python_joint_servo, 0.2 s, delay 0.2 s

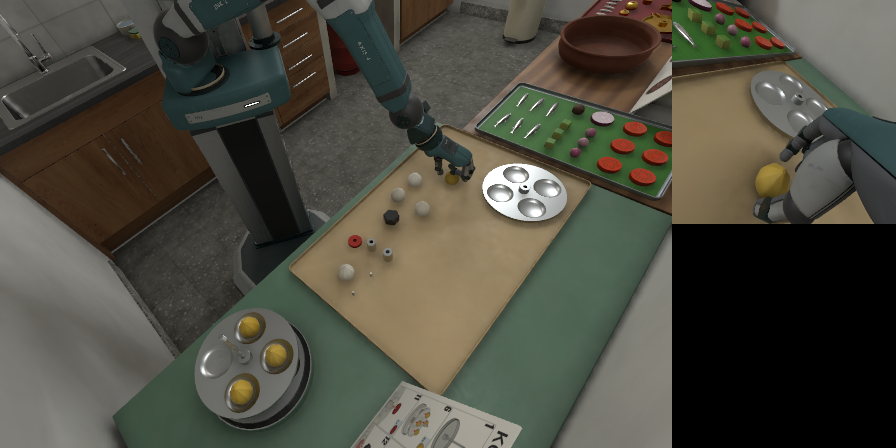R joints -60 60 93 -11 17, 352 556 28, -13 12 -98, 68 73 0, 32, tips 15 15 125, 15 79 125, 6 44 74. Torso joints 731. Camera 932 201 705, -61 3 -79, 23 96 -14
arm.servo_j([-1.048, 1.050, 1.627, -0.200, 0.288])
arm.gripper.move(0.032)
arm.move_thumb(0.015, 0.015, 0.125)
arm.move_index(0.015, 0.079, 0.125)
arm.move_middle(0.006, 0.044, 0.074)
torso.move(0.731)

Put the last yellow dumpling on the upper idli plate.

arm.servo_j([-1.047, 1.050, 1.627, -0.202, 0.288])
arm.gripper.move(0.022)
arm.move_thumb(0.015, 0.022, 0.125)
arm.move_index(0.015, 0.074, 0.125)
